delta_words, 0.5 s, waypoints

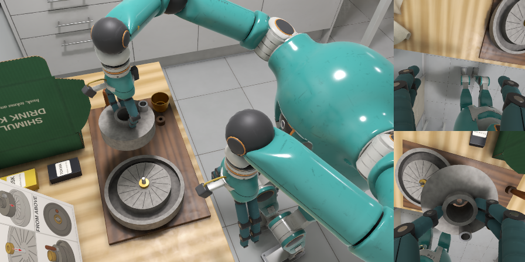R -153 661 587, 1 100 1, -57 0 82, 48, tips 0 -33 145, 12 32 147, -12 32 147. L 93 642 330, 0 100 0, -40 0 91, 126, tips 0 75 145, 12 -74 147, -12 -74 147. Base. Camera 877, 3 77 63, 100 -4 0

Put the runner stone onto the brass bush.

R right 24 up 5 near 58 ccw 33 close 15t500536485i500471490m500470491 L right 1 tipaway 0 B500500500
